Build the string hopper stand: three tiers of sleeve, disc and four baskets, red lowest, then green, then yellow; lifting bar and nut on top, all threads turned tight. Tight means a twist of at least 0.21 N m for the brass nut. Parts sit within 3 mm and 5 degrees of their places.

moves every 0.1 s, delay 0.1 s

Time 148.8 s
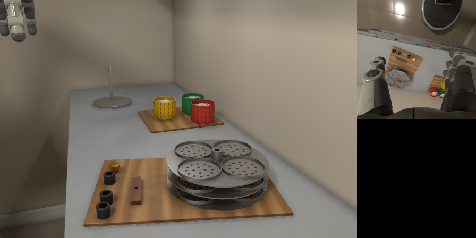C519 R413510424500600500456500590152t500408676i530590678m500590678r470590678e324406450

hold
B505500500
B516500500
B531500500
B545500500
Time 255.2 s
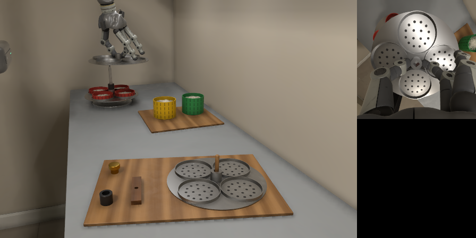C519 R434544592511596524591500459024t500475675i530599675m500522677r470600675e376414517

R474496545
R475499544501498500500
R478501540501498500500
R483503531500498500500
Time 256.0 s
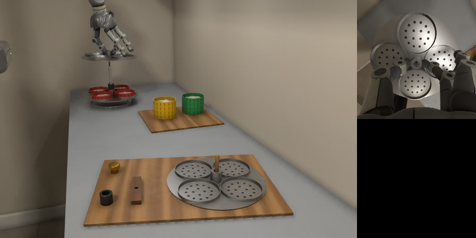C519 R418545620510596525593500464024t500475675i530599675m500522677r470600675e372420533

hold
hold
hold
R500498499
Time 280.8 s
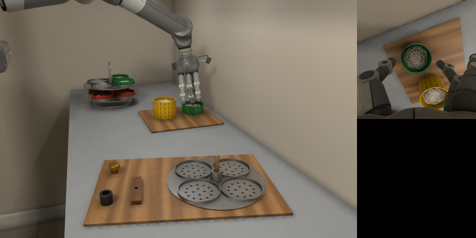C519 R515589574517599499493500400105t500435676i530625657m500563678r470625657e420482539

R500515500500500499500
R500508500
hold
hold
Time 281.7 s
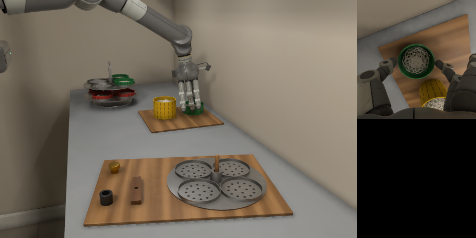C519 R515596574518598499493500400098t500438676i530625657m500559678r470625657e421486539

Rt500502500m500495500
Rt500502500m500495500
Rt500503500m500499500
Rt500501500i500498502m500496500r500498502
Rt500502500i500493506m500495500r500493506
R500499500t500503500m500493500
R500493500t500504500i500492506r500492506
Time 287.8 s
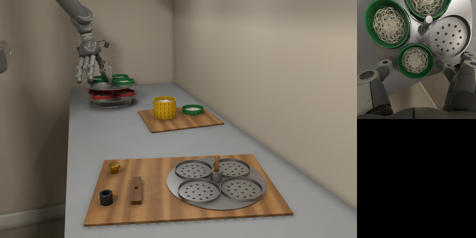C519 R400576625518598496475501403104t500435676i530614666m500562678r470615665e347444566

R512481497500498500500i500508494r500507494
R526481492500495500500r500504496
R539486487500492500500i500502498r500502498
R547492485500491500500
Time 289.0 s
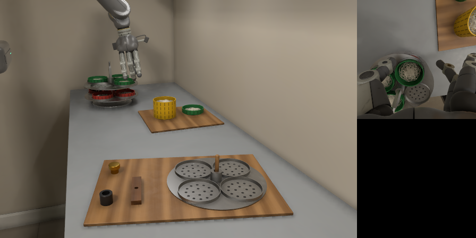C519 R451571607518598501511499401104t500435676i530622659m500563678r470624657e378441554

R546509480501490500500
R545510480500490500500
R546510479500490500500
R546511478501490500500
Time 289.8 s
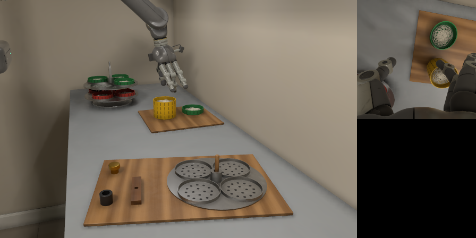C519 R491580588515599507542500409104t500435676i530622659m500563678r470624657e408456541

R543516476501490499500
R540518478501491500500
R535519480500492500500
R526517486500494499500
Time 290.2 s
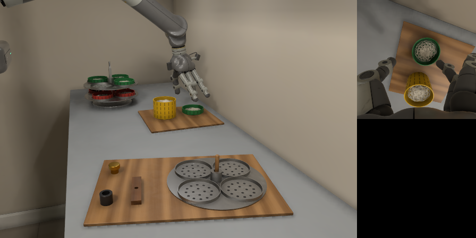C519 R509588578514599509555500416104t500435676i530622659m500563678r470624657e421471532

R517512491
R508506496501499499500
hold
hold
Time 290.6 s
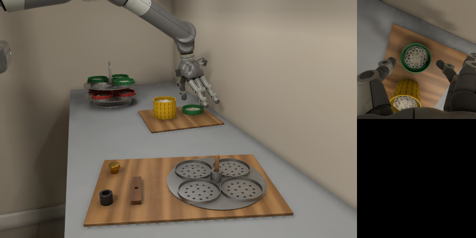C519 R516593574514598510559500419104t500435676i530622659m500563678r470624657e426481529

hold
hold
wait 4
R499501500
hold
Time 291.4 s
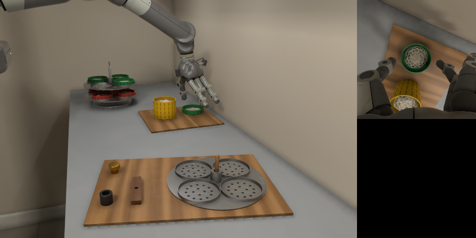C519 R516592574514598511559500419104t500435676i530622659m500563678r470624657e426480529

hold
hold
R500508500
R500516500499501500500
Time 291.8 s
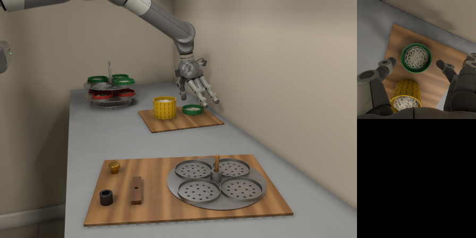C519 R515593574514598511559500419104t500435676i530622659m500563678r470624657e426480529

R499519500
R500515500500500500500
R500508499
hold
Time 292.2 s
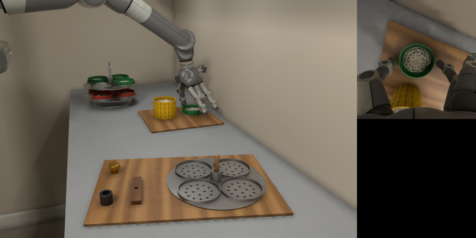C519 R515600574514599510558500419104t500435676i530622659m500563678r470624657e426486530

hold
Rt500504500i500502498m500496500
R500501500t500505500
Rm500495500
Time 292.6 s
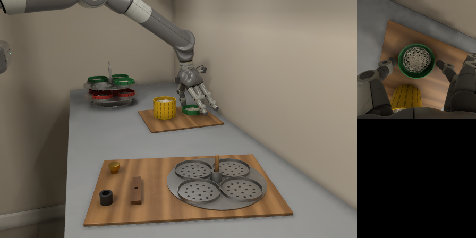C519 R515600574514599510558500419102t500436676i530622660m500561678r470624657e426486530

Rt500503500i500503497m500495500
Rt500502500m500495500
Rt500502500m500495500
Rt500503500m500495500
Rt500500501m500498500
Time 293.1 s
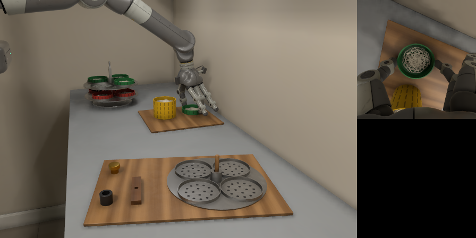C519 R515601574514599510558500419092t500440676i530621661m500555678r470624657e426487530

Rt500503501i500501499m500495500r500497503
R500498500t500503500i500499501r500495505
R500493500t500504500i500497502m500494500r500493506
R499487501500499500500i500497502r500492506
R492481508500498500500t500504500r500494505
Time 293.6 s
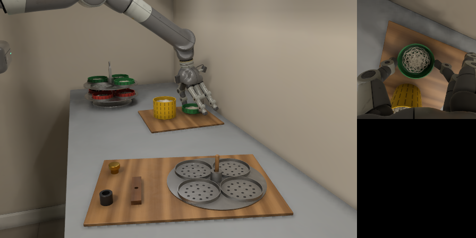C519 R515599574514599510558500419091t500440676i530618663m500554678r470619662e426486530

R484477516500497500500i500495504r500493505
R474474522500495500500i500494504r500494504e488466505
R465473525500493500500r500498501
R459474523500493500500i500498501r500498501
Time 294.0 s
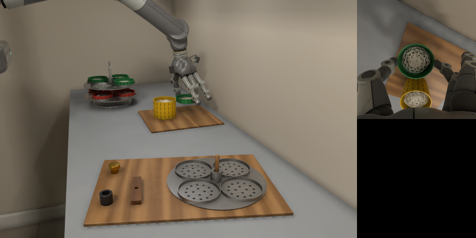C519 R507588582514598511563500423091t500440676i530612667m500554678r470610668e423474531

R455476520500493501500i500497502r500497501
R453477517500492501500
R453478513499492501500
R452479511499493501500
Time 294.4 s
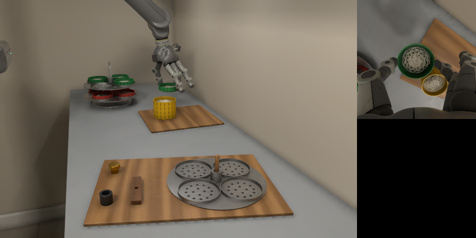C519 R487578591513598513572500431091t500440676i530609669m500554678r470607669e413456534

R450480510500493501500
R449482507500493501500
R449483504500494501500
R449485503500494501500
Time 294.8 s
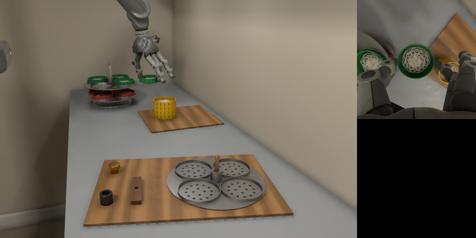C519 R464569595511598514579500439091t500440676i530608670m500554678r470607669e402440534

R449486502499494500500
R447488502499494500500
R447491502500495501500
R446495502500496501500
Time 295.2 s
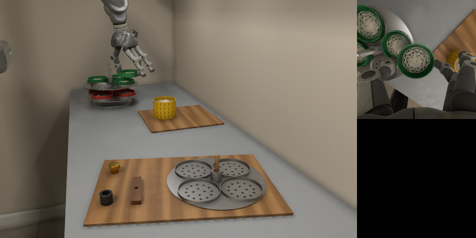C519 R441564596510598515584499446091t500440676i530608670m500554678r470607669e389428532

R448499502499497501500
R450506505499497501500e482493503
R455513509500497501500
R468515509
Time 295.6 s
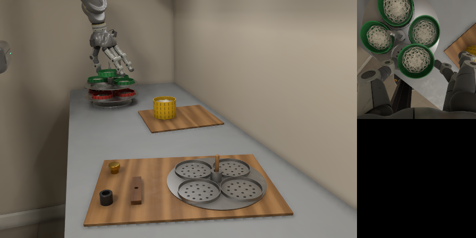C519 R418565598509598515587500450091t500440676i530608670m500554678r470607669e378422532

R482514508
R492508505
hold
hold
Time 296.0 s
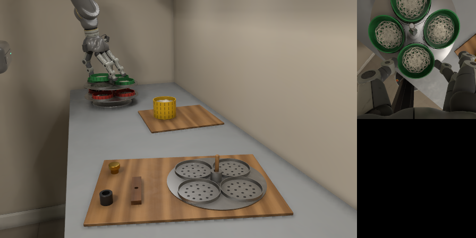C519 R411570601508598515587500451091t500440676i530608670m500554678r470607669e375424537

hold
hold
R501507499
R501513499
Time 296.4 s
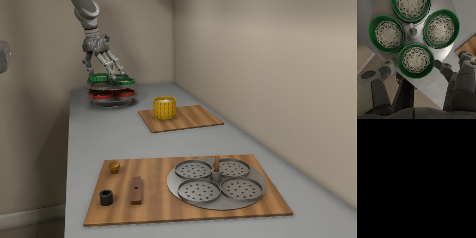C519 R411570601508598515587500451091t500440676i530608670m500554678r470607669e375424537

R500514499
R500511500
R500509499
R500506499
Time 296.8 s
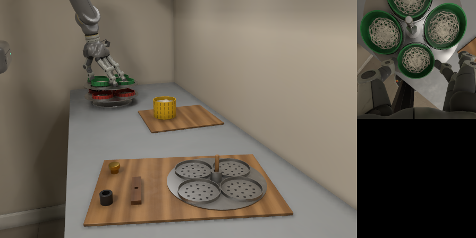C519 R411576601508598515587500451091t500440676i530608670m500554678r470607669e377427540

R500504500
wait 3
Rt500502500m500497500
Rt500499500m500499500
R500501500t500498500m500502500
Rt500497500m500503500
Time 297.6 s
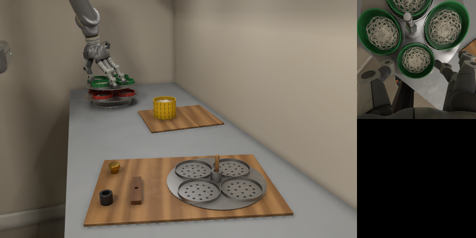C519 R411577601508598515587500451091t500440676i530608670m500555678r470607669e378428541

Rt500496500m500504500
R500499499t500496500i500505497m500506500r500505497
R500496499t500498500i500510493r500510494
R500494500i500512491r500510493
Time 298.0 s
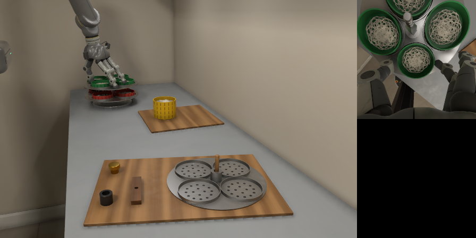C519 R411577601508598515587500451099t500436676i530609669m500559678r470608669e378428541

R500491500i500511491r500510493
R500489500r500508494
R500489500i500505496r500506495
R500491500
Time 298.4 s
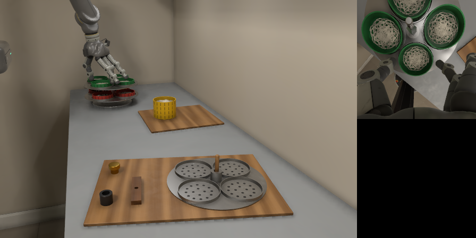C519 R411574601508598515587500451102t500436676i530622659m500561678r470622660e377426539

hold
Rr500501499
Rr500501499
hold
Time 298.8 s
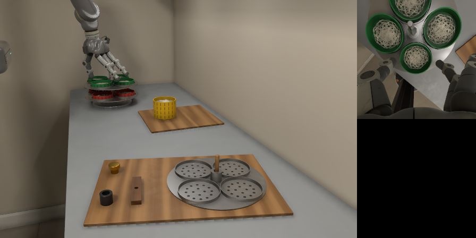C519 R411571601508598515587500451102t500436676i530625657m500562678r470624657e376425538

hold
R503496489499499500500t500508500m500492500
R508492477498499501500t500512500m500489500
R513492463498499501500m500489500
R515496453497499502500t500507500m500488500
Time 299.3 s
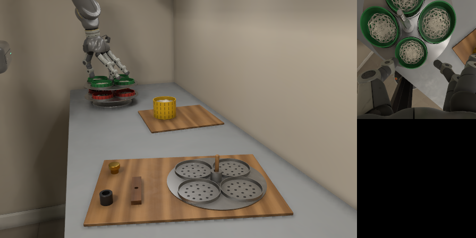C519 R413569594507599514588500452087t500443676i530624657m500554678r470624657e376423534

R516499449496499502500t500505500m500488500
R516500449496499502500t500504500m500488500
R515501448496499502500t500511500m500488500
R515501447497500502500t500511500m500488500
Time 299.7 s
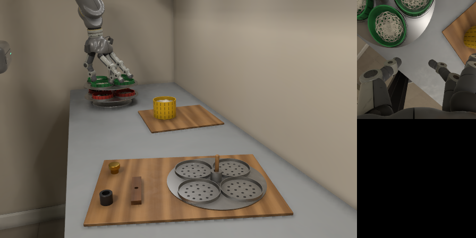C519 R420569571505599509589500453068t500449676i530624657m500540678r470624657e380419523

R515502447497500502500t500512500m500494500
R515503448497499501500t500512500m500495500
R515504448497499501500t500503499m500495499r500499501e510498476
R514504448497499501500t500503499i500496503m500492498r500495504e511498475
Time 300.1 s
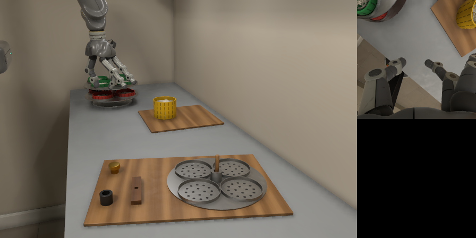C519 R426570548502600505589500455046t500463676i530624657m500531678r470624657e384416513

R515503447t500502500i500500499m500499500r500501500e509499477
R514504447498500501500t500505499i500499500m500497499r500498502e508499478
R513504448t500503500i500503497m500503501r500503498
R513505448498499500500i500501499m500499500r500501500
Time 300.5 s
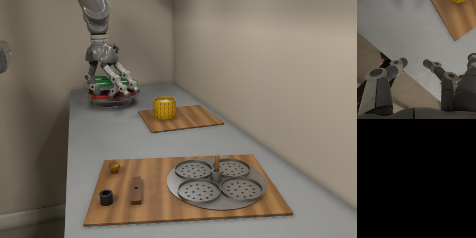C519 R432572524501600503589501455038t500465676i530623658m500527677r470623658e388416501

R514505447t500502501i500502499m500503501
R513505447
R513506447t500501500r500501499
R512506447
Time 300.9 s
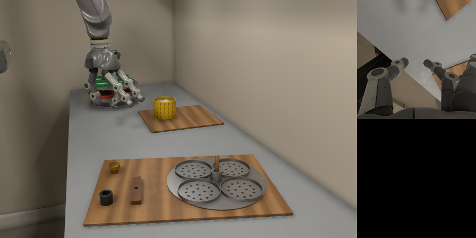C519 R438574500501600502590500456039t500467676i530625656m500529678r470624657e392417490

R513506447500499500500
R512506448
R512507447500500499500
R512507447501500499500
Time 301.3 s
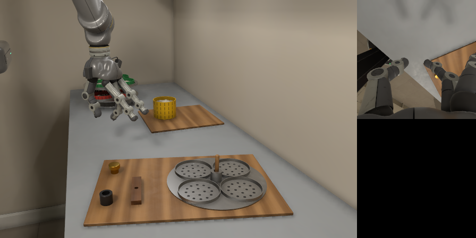C519 R443577477501600502590500457039t500468676i530625657m500530678r470624657e396420477

R512507447501500499500
R511507447502500499500e501513460
R511508447502500498500e499514458
R511508447502500498500
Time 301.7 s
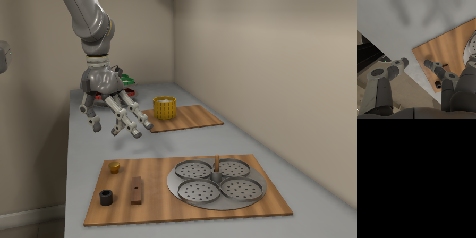C519 R448580453502600505590500457039t500468676i530625657m500530678r470624657e397425460

R511509448503500498500
R511510447503499498500
R510510446503499498500
R510511448504500498500
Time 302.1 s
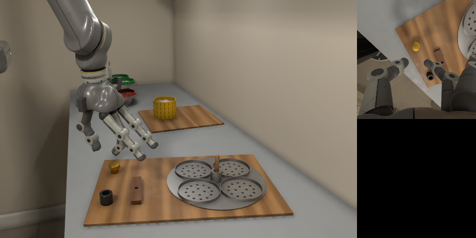C519 R453584429504599510591500458039t500468676i530625657m500530678r470624657e396433442

R509513450504500498500
R508514454503500498500
R506513465502500498500
R504510477
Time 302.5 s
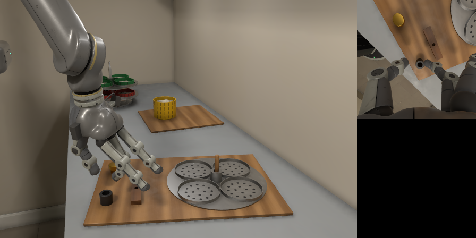C519 R457590408506599516591501459039t500468676i530625657m500530678r470625657e395445426

R502505489
hold
R500499500
hold
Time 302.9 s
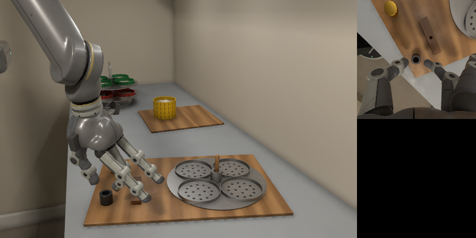C519 R458592404507598516591500459039t500468676i530625657m500530678r470625657e395450423

hold
hold
R500509500500499500500
R500517499
R500519499
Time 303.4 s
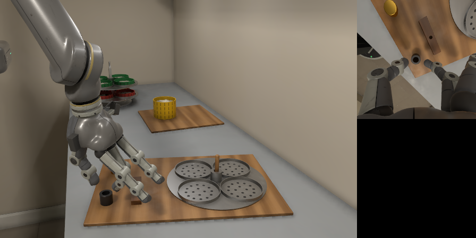C519 R457593404507598516591500459039t500468676i530625657m500530678r470625657e395451422

R500515500
R499508501
hold
R500500500
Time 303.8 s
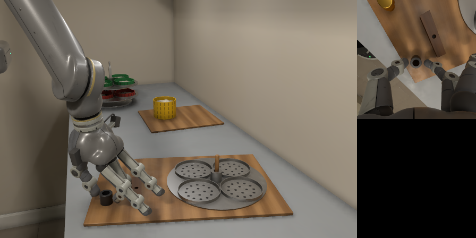C519 R457600403507598516591500460039t500468676i530625657m500530678r470625657e397455421

hold
Rt500504500m500495500
R500500500t500505500
Rm500495500
R500501500t500505500m500495500
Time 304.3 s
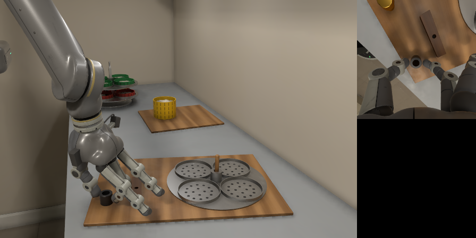C519 R457600403507598516591500460032t500471676i530625657m500526678r470625657e397455421

Rt500505500m500495500
Rt500505500m500495500
Rt500502499i500499501m500496498r500499501
Ri500496503m500495498r500494505
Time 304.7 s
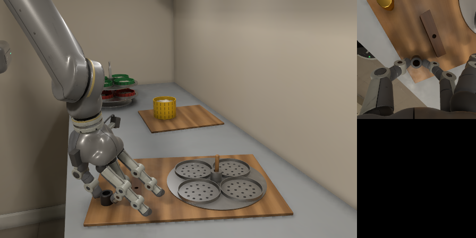C519 R457600403507598516591500460026t500474676i530625657m500523679r470625657e397456421

Ri500495505r500493506
Ri500495504r500492506
R500498500i500493506r500492506
R500493501
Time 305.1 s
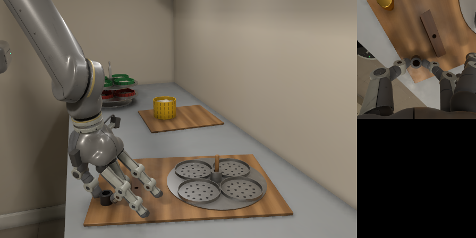C519 R457600403507598516591500460026t500473676i530619661m500523678r470617663e397456421

R499487503r500495503
R497485514i500500499r500497502
R494486527e495480511
R492486539e495476516
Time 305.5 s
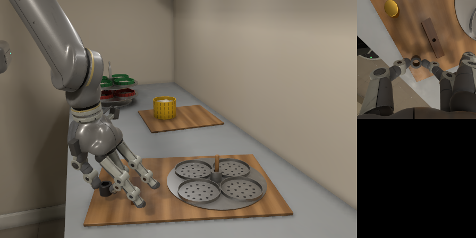C519 R457595408507598516591500459026t500473676i530614666m500523678r470611667e396451423

R489485546e497474521
R488485551e498473524
R489487552e499476525
R489488552e499478526
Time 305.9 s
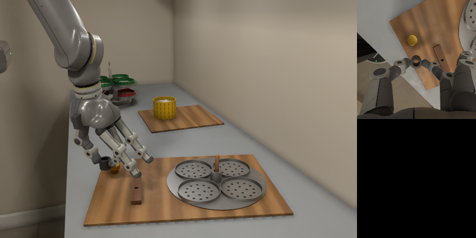C519 R452589428508599516591499459026t500473676i530611668m500523678r470611667e394440431

R488487551
R488487551
R489487552
R489487552
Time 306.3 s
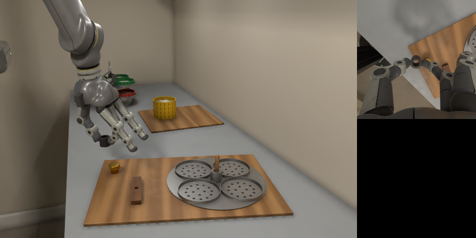C519 R447583451507599515591499459026t500473676i530611668m500523678r470611667e394430444

R489488551
R488488551
R488487551
R489487552
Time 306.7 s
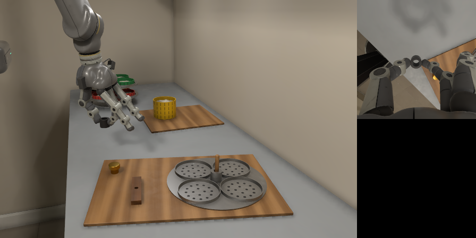C519 R442578474507599515591500459026t500473676i530611668m500523678r470611667e392422458

R489487552
R488487551
R488487551
R489487551
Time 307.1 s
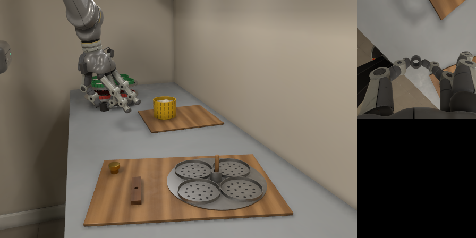C519 R437572497507599515591500459026t500473676i530611668m500523678r470611667e389416473

R489486551
R489486551
R488487551
R489487551
